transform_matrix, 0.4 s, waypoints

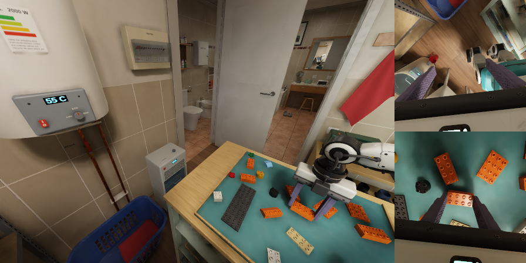R 292 -478 38, 0 0 -100, -89 -45 0, 62. L 232 292 324, 0 0 -100, 0 -100 0, 128. Base. Head -20 29. Camera 156 -31 501, 83 -29 -48, -34 -94 0
right matrix: 0.454 -0.891 0.003 0.292 -0.891 -0.454 -0.002 -0.478 0.003 -0.002 -1.000 0.038; gripper: 0.062
left matrix: 1.000 0.000 0.000 0.232 0.000 -1.000 0.000 0.292 0.000 0.000 -1.000 0.324; gripper: 0.128
base: 0.000 0.000 0.000
head: -0.342 0.499

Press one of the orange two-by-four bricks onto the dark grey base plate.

right matrix: 0.804 -0.595 0.000 0.323 -0.595 -0.804 0.000 -0.429 0.000 0.000 -1.000 0.074; gripper: 0.050
left matrix: 1.000 0.000 0.001 0.232 0.000 -1.000 0.000 0.292 0.001 0.000 -1.000 0.324
head: -0.340 0.499
